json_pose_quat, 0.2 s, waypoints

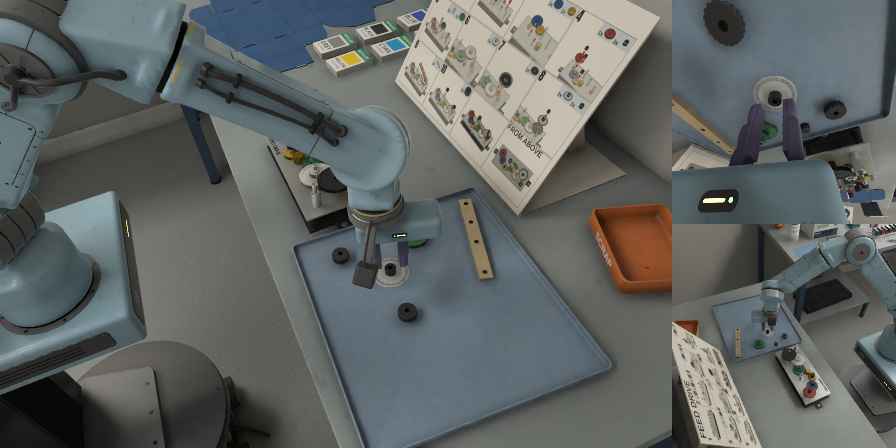R 552 -259 37, 0 -1 -100, -94 34 -1, 23. Base. Camera 396 -674 589, 16 67 -73, 92 -36 -12
{"arm": {"position": [0.552, -0.259, 0.037], "rotation": [0.000, -0.575, 0.818, -0.004], "gripper": 0.023}, "base": [0.000, 0.000, 0.000]}

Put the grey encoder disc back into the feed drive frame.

{"arm": {"position": [0.552, -0.259, 0.025], "rotation": [0.003, -0.577, 0.817, -0.001]}}
